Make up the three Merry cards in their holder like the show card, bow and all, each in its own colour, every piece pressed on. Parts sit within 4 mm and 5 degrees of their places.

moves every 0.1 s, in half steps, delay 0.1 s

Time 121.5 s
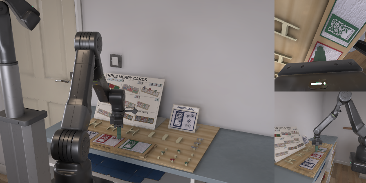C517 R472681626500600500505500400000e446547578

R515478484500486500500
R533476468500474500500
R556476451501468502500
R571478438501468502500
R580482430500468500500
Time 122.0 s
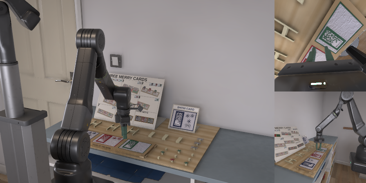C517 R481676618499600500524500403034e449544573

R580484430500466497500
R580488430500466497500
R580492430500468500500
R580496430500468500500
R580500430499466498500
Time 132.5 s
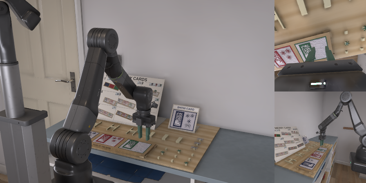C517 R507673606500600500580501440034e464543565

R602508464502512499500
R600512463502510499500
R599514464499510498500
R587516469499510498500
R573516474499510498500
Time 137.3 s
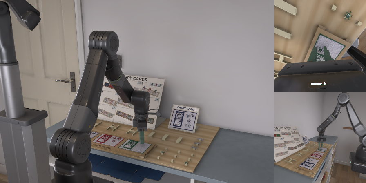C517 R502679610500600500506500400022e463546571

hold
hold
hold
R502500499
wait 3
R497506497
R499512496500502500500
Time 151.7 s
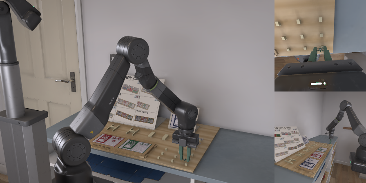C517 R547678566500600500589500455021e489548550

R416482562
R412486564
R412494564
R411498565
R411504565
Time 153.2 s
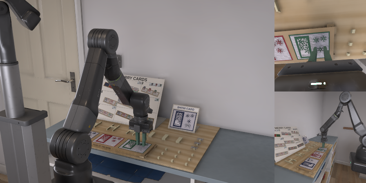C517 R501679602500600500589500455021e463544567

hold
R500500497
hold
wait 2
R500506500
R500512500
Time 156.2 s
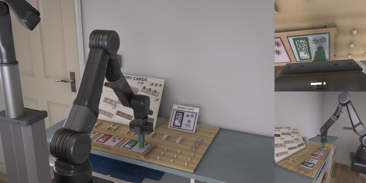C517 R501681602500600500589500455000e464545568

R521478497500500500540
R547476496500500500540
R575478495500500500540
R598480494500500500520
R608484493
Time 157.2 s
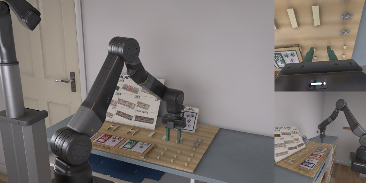C517 R544675600500600500589500455046e483552565

R595514494
R578514495
R554512498
R533508498
R513502499
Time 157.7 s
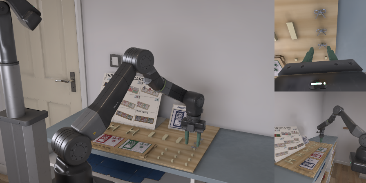C517 R565678599500600500589500455046e498564566

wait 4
R497498500
hold
hold
R498508501
R501518502
R501518502
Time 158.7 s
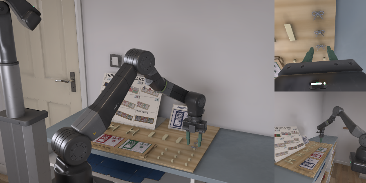C517 R566679599500600500589500455046e499565567

R499512498
hold
hold
hold
R499498498500500500484
hold
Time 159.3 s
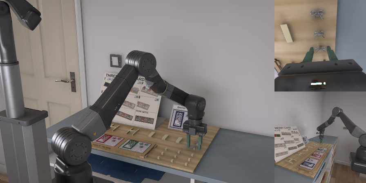C517 R567683600500600500589500455046e500567568

hold
R497498500
hold
hold
R497494500
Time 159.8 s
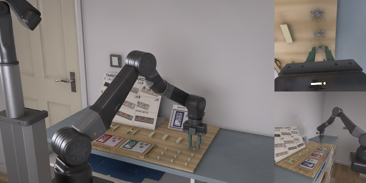C517 R567683600500600500589500455031e500567568

R497484500
R486476499
R468474496
R442474498
R417478496
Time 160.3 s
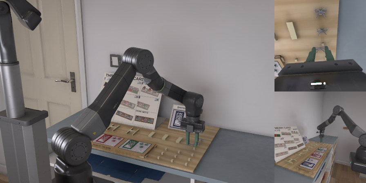C517 R562678599500600500589500455031e498564566

R403480495
R398484493
R397490494
R397494494
R397496494
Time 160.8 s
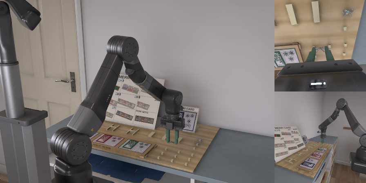C517 R536675598501600500589500455031e482551564

R398500493
R398506493
R398512493
R405514495
R418514494
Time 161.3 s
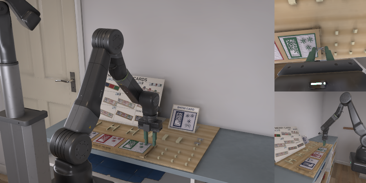C517 R509676597501600500589500455031e468543563

R437512494
R456510496
R476506497
hold
hold
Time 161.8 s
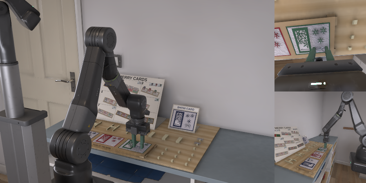C517 R497679596500600500589500455031e461541564

hold
R499498498
R499500498
R500506500
R500512500
R500512500
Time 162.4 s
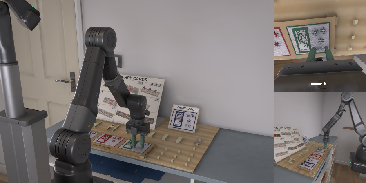C517 R497680596500600500589500455031e461542564

R499508498500500500505
hold
R499500498
hold
hold
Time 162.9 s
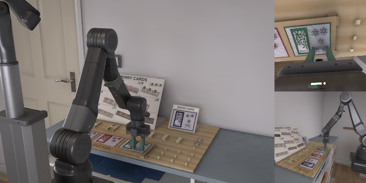C517 R497682596500600500589500455036e462543566

hold
hold
hold
R500500497
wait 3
R499490498
R499482498500500500464
R499486498
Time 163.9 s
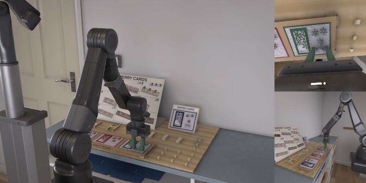C517 R497681596500600500589500455036e461542565

R499494498
hold
hold
hold
hold
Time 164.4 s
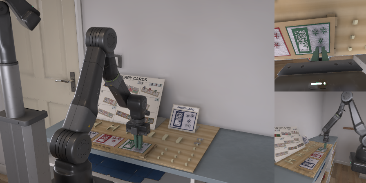C517 R497680596500600500589500455000e461542564

hold
R499500498
R498504501
R498508501
R498508501
R500504500
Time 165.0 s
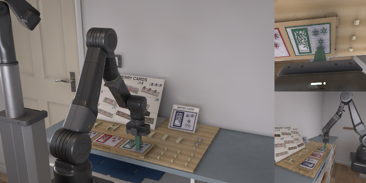C517 R497681596500600500589500455000e462542565

R500502500
hold
hold
R500492500
R503484500500500500540
R521478503500500500540
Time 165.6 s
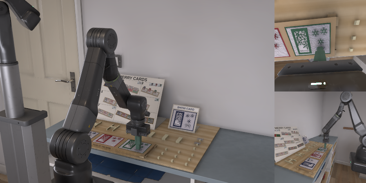C517 R497681597500600500589500455000e462542565

R545478506500500500540
R573480513500500500540
R595482518500500500535
R606484519
R606486519
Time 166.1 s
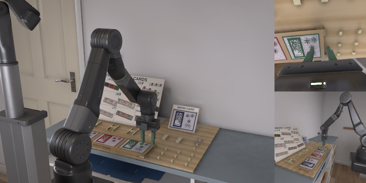C517 R515675600499600500589500455045e471545564

R606490519
R606496519
R606502519
R605504520
R605508520
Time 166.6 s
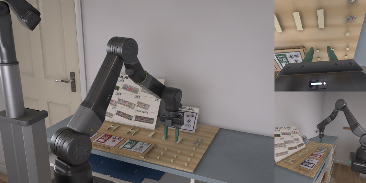C517 R544674606499600500589500455045e487556568

R604512518
R592516518
R576516514
R553512509
R531508505
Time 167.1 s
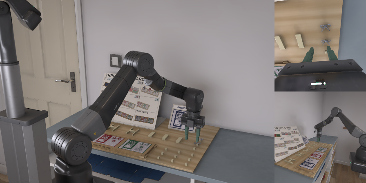C517 R569678610499600499589500455045e501571572

R513502502
hold
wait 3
R497498500
R496498501
hold
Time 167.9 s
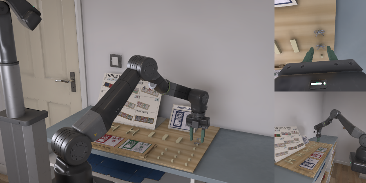C517 R572679611500600500589500455045e502573572

hold
hold
R500508500
R503516500
R503518500
R500512500
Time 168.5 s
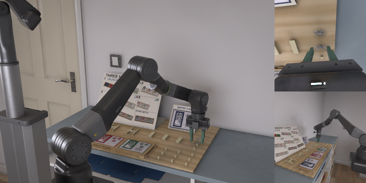C517 R572681611500600500589500455045e503574573

hold
hold
R497498500502500499484
hold
hold
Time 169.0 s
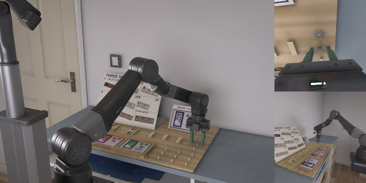C517 R573683611500600500589500455043e503575573

hold
R496498498
R497488497
R496480498
R476474500
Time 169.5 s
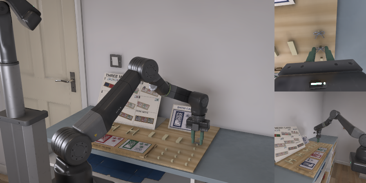C517 R573681611500600500589500455031e502574573

R450474501
R422474502
R401478502
R391482503
R388484502
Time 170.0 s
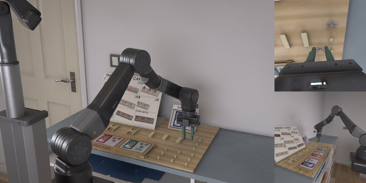C517 R555676612501600500589500455031e489560571

R388488502
R388488502
R388492502
R389494501
R391496503
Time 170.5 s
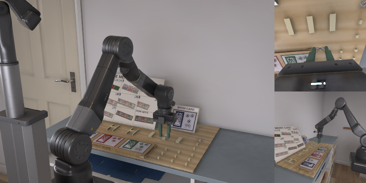C517 R525673612501600500589500455031e472549569

R391498503
R389502501
R389504501
R389508501
R389510501
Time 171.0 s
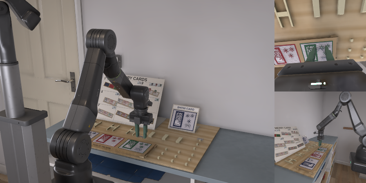C517 R498673613501600500589499455031e459543568

R391512503
R392514501
R405514501
R421512500
R445510501
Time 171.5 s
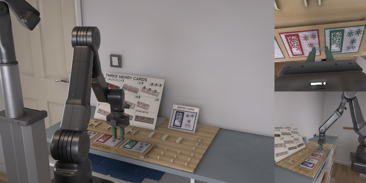C517 R470677614501600500589499455031e444541569

R465508499
R483504499
hold
hold
hold
hold
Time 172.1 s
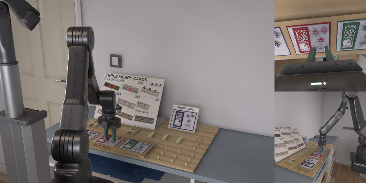C517 R461679614500600500589500455031e440541570

R502498499
R503500497
hold
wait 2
R500506500
R501512502500502500500
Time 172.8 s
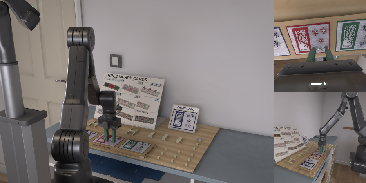C517 R461679614500600500589500455031e440541571

R500512500
R500508500500500500505
hold
hold
hold
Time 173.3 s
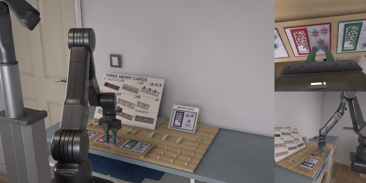C517 R461682614500600500589500454036e440543573

hold
hold
R500490497
R500484497500500500464
R500486497
hold
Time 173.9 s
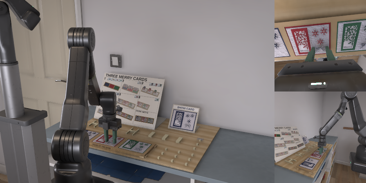C517 R461680614500600500589500454036e440542571

hold
hold
hold
hold
R500504500
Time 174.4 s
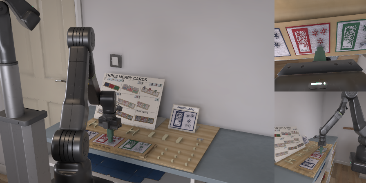C517 R461680614500600500589500454000e440542571

R500508503
R498508501
R499504498
R500502497
hold
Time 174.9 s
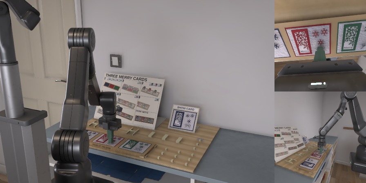C517 R461681615500600500589500454000e440543573

hold
hold
R500492497
R503484497500500500540
R521480500500500500540
R544482502500500500540
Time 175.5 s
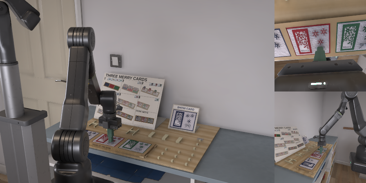C517 R462679615500600500589500454000e440542571

R572482503500500500540
R592482505500500500527
R602484504
R602486504
R602488504
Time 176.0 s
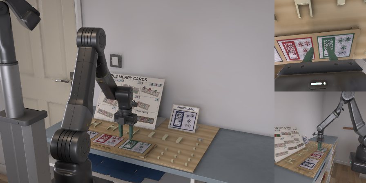C517 R487674617500600500589500454046e453543570

R603490506
R603492506
R603492506
R602496504
R602498504
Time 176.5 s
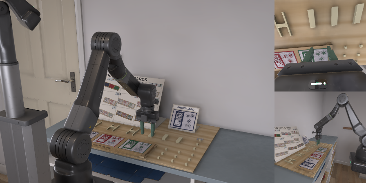C517 R512673618500600500589500454046e465547572

R602500504
R603500506
R602504507
R600506505
R602508504502498499500
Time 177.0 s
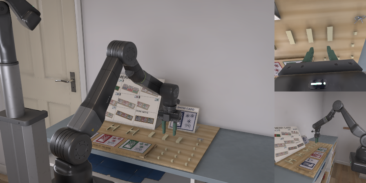C517 R540673620500600500589500454046e481557574

R602508504
R600512505
R599514507
R587514506
R572512503
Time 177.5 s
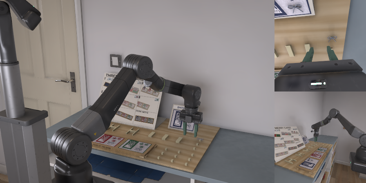C517 R568677622500600500589500455046e497573577

R549508502
R530506501
R511502501
hold
R499496498
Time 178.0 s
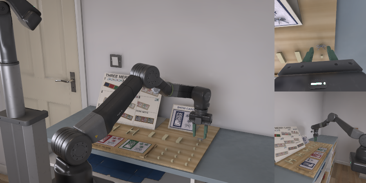C517 R578679623500600500589500455046e505583578

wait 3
R496498501
hold
R496496501
hold
hold
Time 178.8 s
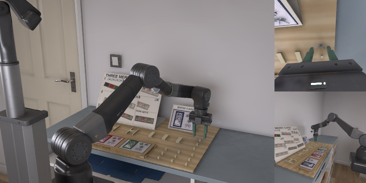C517 R578679623500600500589500455046e505583578

hold
R502508499
R504518499
R504520499
R500512500
R497504500
